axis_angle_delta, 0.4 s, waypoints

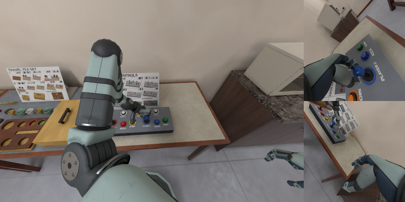R 392 -257 1133, 0 0 -100, 65 76 0, 53, tips 13 6 105, 20 72 105, 5 72 105, -8 34 55. L 394 300 917, 0 0 -100, -86 51 0, 27, tips 12 -20 105, 21 -60 105, 4 -59 105, -8 -36 47. Base. Head 36 49. Camera 116 47 1519, 53 38 -76, 59 -81 0

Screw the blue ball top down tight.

right position: 0.0 -0.1 0.0; thumb: 0.0 0.0 0.0; index: 0.0 0.0 0.0; middle: 0.0 0.0 0.0; ring: 0.0 0.0 0.0
left position: 0.0 -0.1 0.0; rotation: 0.00 0.00 -1.00 50.5; gripper: 1.2; thumb: 0.2 -2.2 -0.7; index: -0.2 1.3 -0.3; middle: 0.1 1.1 -0.4; ring: 0.0 0.0 0.0
base: 0.0 0.0 0.0
